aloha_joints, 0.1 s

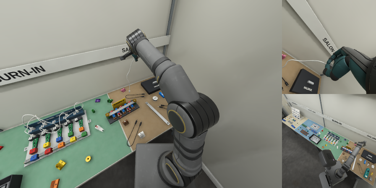R joints -30 11 -4 72 -24 47 16, 561 191 415, 31 -14 -94, 93 27 27, 0, tips 15 31 90, 16 44 91, 5 38 53. Torso joints 548. Base. Head 0 48. Camera 18 159 699, 67 0 -74, 0 -100 0
[-0.520, 0.197, -0.067, 1.264, -0.416, 0.828, 0.277, 0.00, 0.015, 0.031, 0.090, 0.016, 0.044, 0.091, 0.005, 0.038, 0.053, 0.548, 0.000, 0.000, 0.000, 0.000, 0.839]

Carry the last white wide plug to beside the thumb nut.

[-0.604, 0.111, -0.093, 1.375, -0.592, 0.937, 0.552, 0.00, 0.016, 0.039, 0.086, 0.018, 0.036, 0.087, 0.005, 0.038, 0.053, 0.548, 0.000, 0.000, 0.000, -0.001, 0.839]
